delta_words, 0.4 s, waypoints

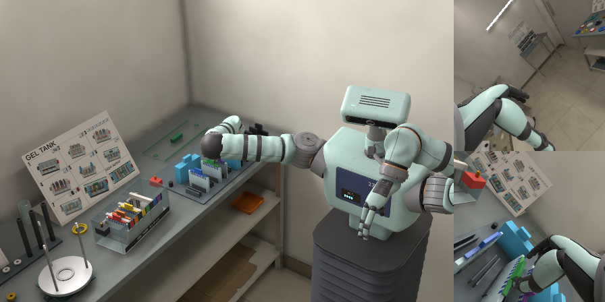R -122 1222 1873, -7 100 5, -80 -9 59, 28, tips 13 11 105, 13 67 106, 5 36 63. L 300 852 998, 0 100 0, 62 0 78, 81, tips 13 10 103, 18 -89 104, 3 -90 105. Base. Camera 2203, -2 54 84, 100 4 0

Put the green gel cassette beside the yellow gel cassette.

R down 12 close 9t500506500i500493500m500500499 L right 0 tipaway 0 B500501500
